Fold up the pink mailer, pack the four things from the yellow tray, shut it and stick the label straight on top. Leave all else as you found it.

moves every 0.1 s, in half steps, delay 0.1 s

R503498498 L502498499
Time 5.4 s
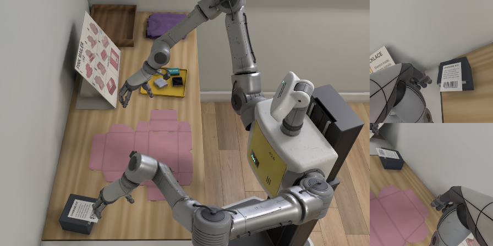C549 R460820556500600500407500463104t509490633i525612635m507613635r489613631e550724596 L446834441500600500593500537104t509510633i525388635m506387635r489387631e526762382

R503492498 L502492499
R503478501e496484500 L504478500e499484503
R503462501e494468501 L504462500e498468501
R504456500e492460502 L503456498e497460502
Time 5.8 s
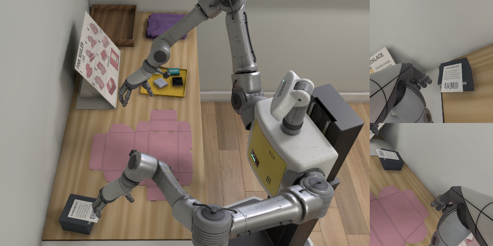C549 R460817556500600500407500463104t509490633i525612635m507613635r489613631e551722596 L446831441500600500593500537104t509510633i525388635m506387635r489387631e526760382

R504462500e491464501 L503464498e497466502
R502476499e491478501 L502476499e498480504
hold
hold
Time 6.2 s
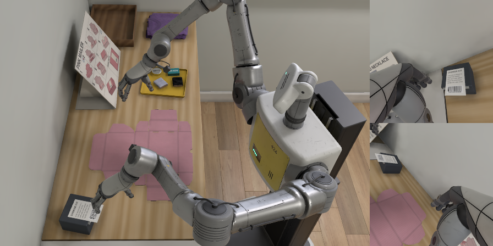C549 R460811556500600500407500463104t509490633i525612635m507613635r489613631e550715596 L447825440500600500593500537104t509510633i525388635m506387635r489387631e526753382

hold
hold
hold
B498499498
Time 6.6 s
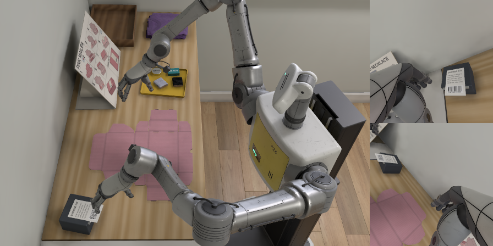C549 R460811556500600500407500463104t509490633i525612635m507613635r489613631e550715596 L446825441500600500593500537104t509510633i525388635m506387635r489387631e526753382

B491495494
B481490487
B471485480
B462481474
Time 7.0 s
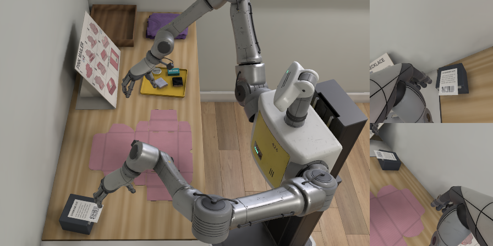C549 R465811564501600500406501465104t509490633i525612635m507613635r489613631e556715601 L449826449501600500594499535104t509510633i525388635m506387635r489387631e527753387

B454478469
B448475465
L502500496 B444473462
B441472460
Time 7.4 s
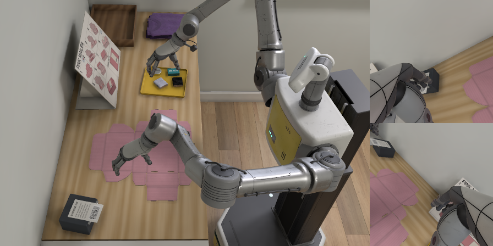C549 R491811595500600500403500475104t509490633i525612635m507613635r489613631e581715621 L463825483500600500597500525104t509510633i525388635m506387635r489387631e533752411

B440472459
B442472460
B445473462
B449476466
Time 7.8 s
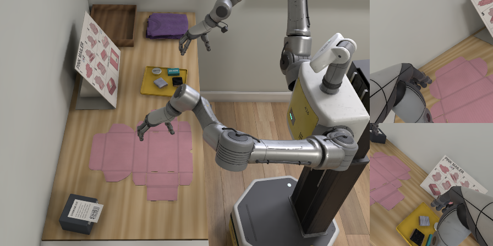C549 R525811630500600500401500487104t509490633i525612635m507613635r489613631e618715644 L484825521500600500599500513104t509510633i525388635m506387635r489387631e545753441

B456479470
B464482475
B473486481
B482491488
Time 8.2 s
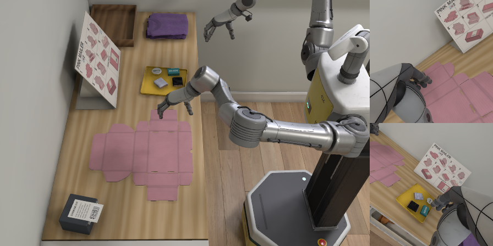C549 R552811651500600500400500495104t509490633i525612635m507613635r489613631e647715658 L501825546500600500600500505104t509510633i525388635m506387635r489387631e556753463

B492496494
hold
hold
hold
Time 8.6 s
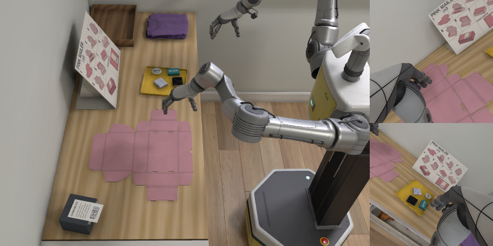C549 R556811654500600500400500497104t509490633i525612635m507613635r489613631e654715661 L504825551500600500600500503104t509510633i525388635m506387635r489387631e559753468

hold
hold
hold
hold
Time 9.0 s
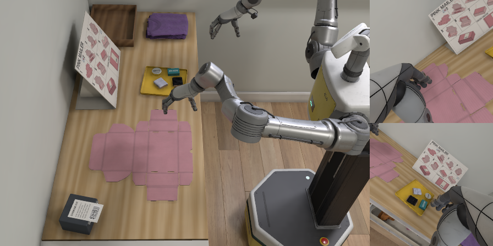C549 R557811655500600500400500497104t509490633i525612635m507613635r489613631e655715661 L504825551500600500600500503104t509510633i525388635m506387635r489387631e559753468

hold
hold
hold
Lt501489503i500494498m500497500
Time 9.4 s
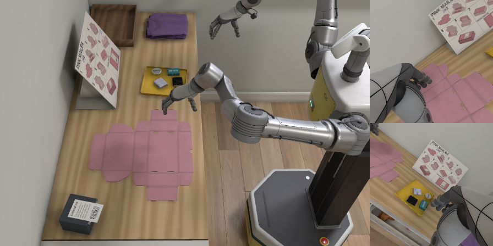C549 R556811654500600500400500497104t509490633i525612635m507613635r489613631e655715661 L504825551500600500600500503104t509510633i525388635m506387635r489387631e559753468

Lt506461505i502481491m500485498r499493498
Lt513424495i503466479m499471492r497481493
Lt519402470i503466476m498460483r494465481
Lt516421463i503473476m498464479r494467479
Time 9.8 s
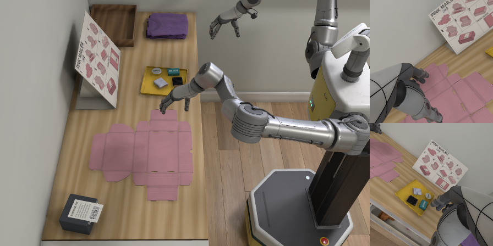C549 R556811655500600500400500497104t509490633i525612635m507613635r489613631e655715661 L504825551500600500600500503078t517458637i527363622m506366631r487374627e559753468

Li501489488m499481487r496482488
Lm500492493r498494494
Lt501498497i497509510m500505504r499500500
Lt498511501i490538528m499540520r500522513
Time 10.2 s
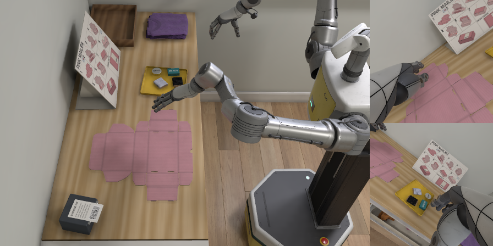C549 R556811655500600500400500497104t509490633i525612635m507613635r489613631e655715661 L504825551500600500600500503038t530396602i529346606m505339614r482349611e559753468

Lt495529498i489574532m500593508r503570517
Lt493549487i493584520m502603469r507602483
Lt494543486i499563504m502570452r507582447
Li502540496m502525456r505540450
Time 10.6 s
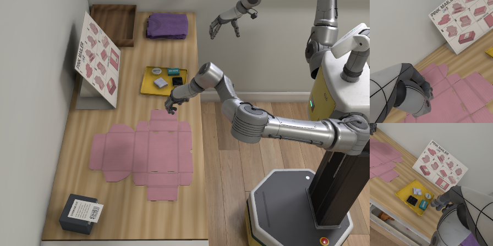C549 R556811655500600500400500497104t509490633i525612635m507613635r489613631e655715661 L504825551500600500600500503000t524433600i517421639m505442610r487438616e559753468

Lt499509494i501517496
Lt500503497m501502493r500501493
R498496497497500502500t500501500i500499500m500499500r500499500 L500500493503502501500t500502499i500501500r500499495
R458488486480496517500t501504501i500495501m500495500r500495500 L481506458512512500500t500503498i500498501
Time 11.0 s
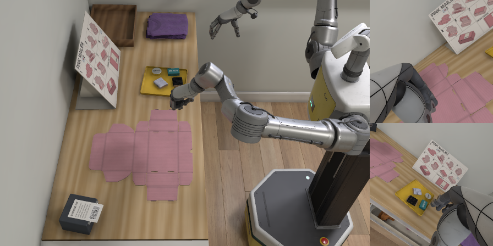C549 R556811654500600499400500497104t509490633i525612635m507613635r489613631e655715661 L504825551500600500600500503000t523449588i518447635m507453581r489457575e559753468

R413482469459490532500t501508501i500492501m500492500r500492500 L460516415523522500500i500502500
R386488459450486537500t502510500i500490500m500490500r500490500 L448524391527526502500i500502499r500500499e523550364
R375500457454484535500t502511500i500490500m500489500r500489500 L446530388526526505500e530550376
R377518456462484530500t502509500i500491499m500489500r500489500 L449534390522522510500e533556393
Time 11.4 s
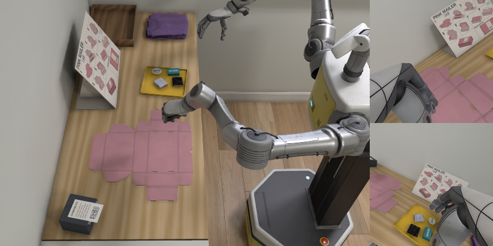C549 R536808647480593470403477492087t510500634i525602636m506603635r489604631e653737679 L495829534500599515599502487000t523452587i519448634m507453581r489456572e561759448

R379532452472486524500t501505500i500491500m500490500r500490500 L451540392519520516500i500501500e534560409
R383546447481488519500t501505500i500496500m500495500r500495500 L454546394514516519500i500502500
R389552441487490517500t501504500i500496500m500496500r500497500 L455550399511512522500i500501500
R398558436494488513500t500501500i500501500m500499500 L456556405505508523500
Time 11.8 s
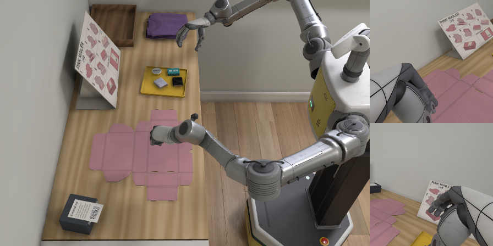C549 R510816636472582450409461487069t512507634i525593636m506593635r489593631e632764687 L484838512492596527596515475000t523452587i519449634m507453581r489456571e569771428

R403564430499488510500t500506500i500496500m500497500 L458560408499506526500i500499500
R410566421504486507500t500501500i500499500m500499500 L461566409493504527500
R416566416509486506500t500503500i500498500m500499500 L462568411488502526500
R423564409511486507500t500499500i500501500m500501500 L461570416484502524500
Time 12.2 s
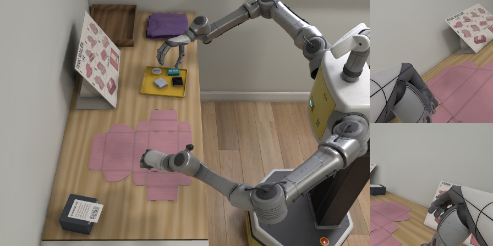C549 R489830621473580447413456478063t512511634i525590636m506591635r489592631e608784681 L474852493476594525590532469000t522453587i519451634m507453581r489456571e575789418

R428564405516484507500 L464568421480502521500
R432562401520482506500 L478544448486500516500i500498501
R435560394523482507500
R442556390525480510500 L501498497
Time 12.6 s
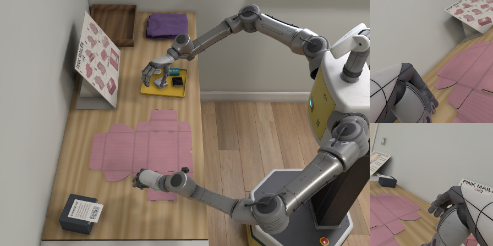C549 R473845600476585453419456461064t512511634i525591636m506591635r489592631e587794667 L466863479464592515585539464000t522453587i519450634m507453581r489456571e579804417

R447552387529478513500
R451546378533476512500
R455536380534476514500
R473518421522484510500
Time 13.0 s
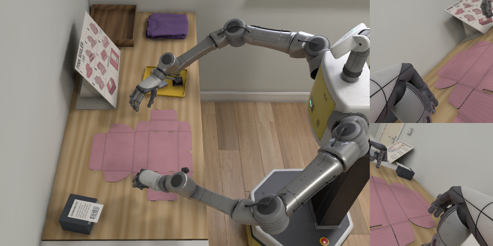C549 R461856575476592468431460439064t512511634i525591636m506591635r489592631e568798645 L466863479464592515585539465000t522452587i519449634m507453581r489456571e579805417

R494504471
R503498501
L505496504
R504504502501500502500 L504502502
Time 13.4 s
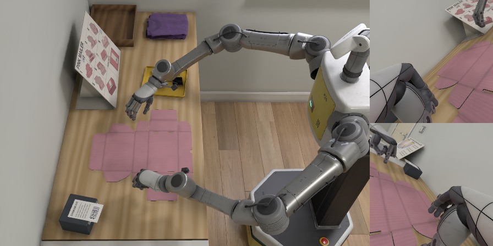C549 R458858569475593473436463433064t512511634i525591636m506591635r489592631e563798635 L467863479464592515585539465000t522452587i519449634m507453581r489456571e579805417

R511530510501494502500 L505530511
R519560519500486500500 L507558524500502500500
R516556518 L509554523
R507530507 L506530510
